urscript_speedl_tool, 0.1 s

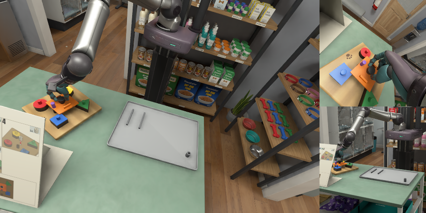R -310 554 485, 0 100 0, -95 0 32, 7, tips 3 32 124, 27 63 125, 6 44 72, -10 41 64, -21 40 57. Base. Camera 633, 15 72 68, 98 -21 0

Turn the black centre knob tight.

speedl(in_tool([0.000, 0.000, 0.000, 0.00, 0.00, 0.00]), a=5)
rq_move(255)
set_thumb([0.020, -0.004, -0.005])
set_index([-0.022, 0.003, 0.000])
set_middle([0.000, 0.000, 0.000])
set_ring([0.000, 0.000, 0.000])
set_little([0.000, 0.000, 0.000])
set_base([0.000, 0.000, 0.00])
